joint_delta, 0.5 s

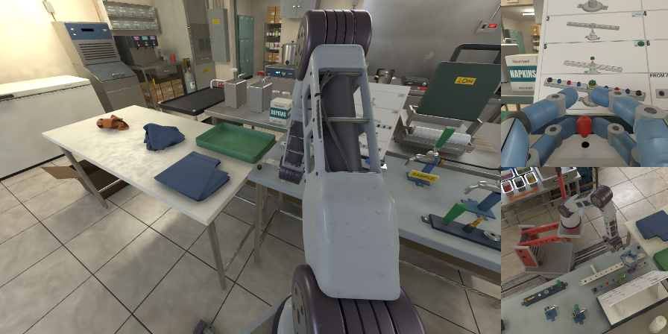R joints 33 43 127 -157 81 -93, 778 -439 1001, 56 -83 0, -83 -56 0, 12, tips 18 -14 147, 18 14 147, -18 14 146, -18 -15 147. Torso joints 403. Base. Head -31 37. Camera 289 145 1388, 69 -41 -60, -52 -86 0

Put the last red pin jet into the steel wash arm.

R501522494499515506501t500499500i500500500m500494498r500506498 B500500500
